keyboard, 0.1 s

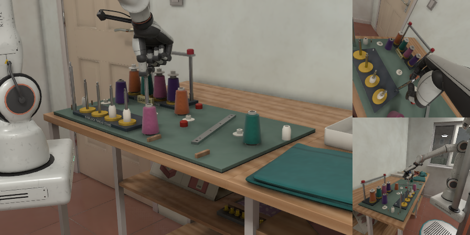R -100 298 1496, -1 100 -1, 31 1 95, 0, tips 23 52 154, 27 79 156, 9 64 88, -15 61 79, -31 60 72. Base. Camera 466, -1 28 96, 100 3 0

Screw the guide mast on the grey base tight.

> e4 thumb 0 -1 1
